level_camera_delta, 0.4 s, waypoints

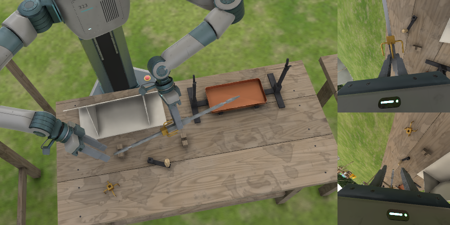R -308 1188 419, 63 77 -13, -35 43 83, 52. L -27 1214 540, 24 84 -49, -37 54 75, 18. Base. Camera 1492, -5 90 44, 100 5 0

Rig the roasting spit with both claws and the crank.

R432619425537491503500 L504478504524553505482 B500500500
